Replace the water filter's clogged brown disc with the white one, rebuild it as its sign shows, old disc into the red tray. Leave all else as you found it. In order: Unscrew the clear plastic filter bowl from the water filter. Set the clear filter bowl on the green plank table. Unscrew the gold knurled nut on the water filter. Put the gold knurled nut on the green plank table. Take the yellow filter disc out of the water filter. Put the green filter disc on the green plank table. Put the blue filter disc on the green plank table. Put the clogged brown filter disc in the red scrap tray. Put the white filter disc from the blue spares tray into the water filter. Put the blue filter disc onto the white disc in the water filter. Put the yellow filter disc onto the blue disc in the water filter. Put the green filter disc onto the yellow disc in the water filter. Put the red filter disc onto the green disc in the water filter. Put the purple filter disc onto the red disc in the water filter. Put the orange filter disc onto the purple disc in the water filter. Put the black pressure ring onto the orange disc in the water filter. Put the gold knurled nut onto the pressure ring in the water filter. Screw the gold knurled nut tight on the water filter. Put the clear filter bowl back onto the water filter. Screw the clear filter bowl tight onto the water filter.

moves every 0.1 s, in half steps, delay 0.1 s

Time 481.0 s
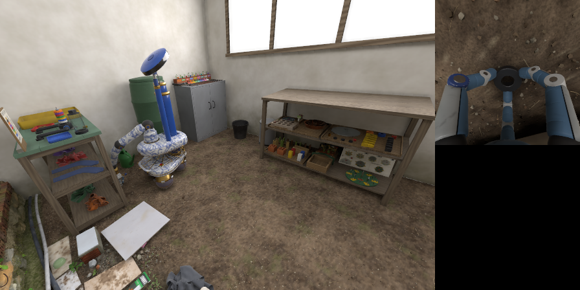C528 R200808632500600500471500404043t500471646i527515646m476515646e244677625

R502452500
R506440501
R510428501
R512424501i473487487m524484487
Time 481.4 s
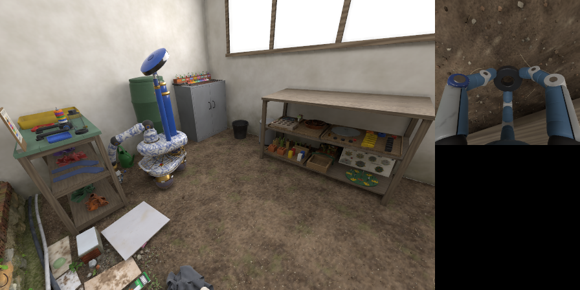C528 R201795632499600500471500404042t500471645i526515646m476514646e239661622

R512428501e492422483
R510440501
R506466501
R502488502
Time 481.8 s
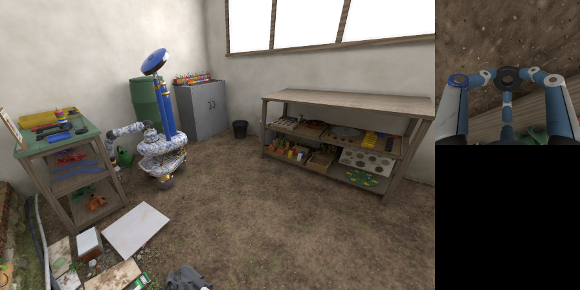C528 R203783633499600500471500404042t500471645i525515645m475514646e238648620

hold
hold
R510476499
R520448500i475486488
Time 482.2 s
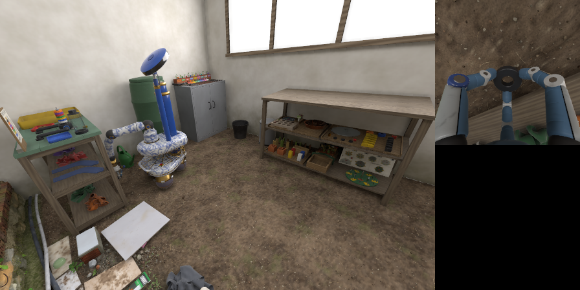C528 R204781633500600500471500404042t500471645i525515645m475514646e238645619

R530422501
R536408500
R538400500
R538400500e527400493
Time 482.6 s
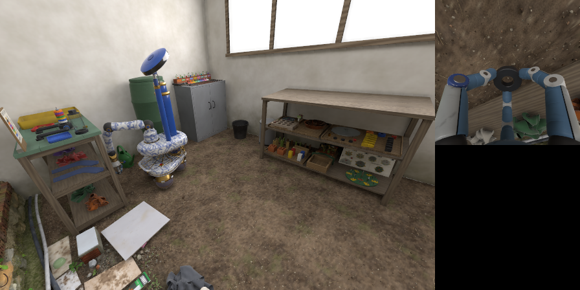C528 R211762633499600500471500404042t500471645i525515646m475514646e239624621

R540402500e535404490
R540402500e543406489
R538398502e551408487
R536398500e559414484
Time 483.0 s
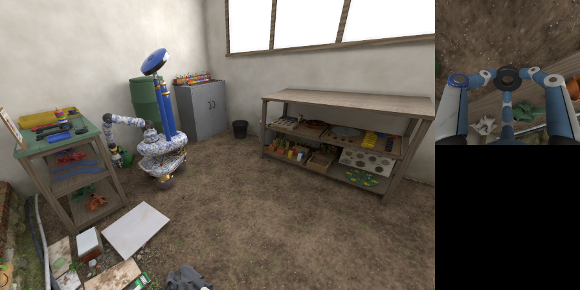C528 R219740633499600500472500404042t500471645i525515646m475514646e248602620

R532398501e567418483
R530396499e573422482
R526396497e577428484
R522396498i476485487m525486487e579434490
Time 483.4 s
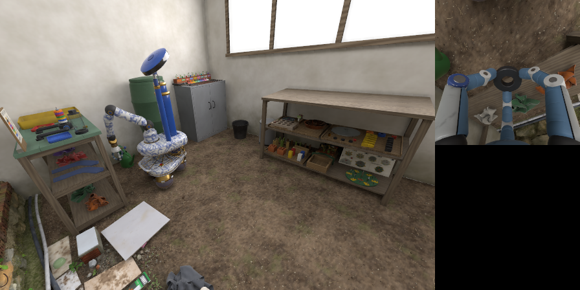C528 R226718633499600500472500404042t500471645i525515646m475514646e264585617

R520396498e582438497
R516394498e583442505
R512394499e582448514
R510392499
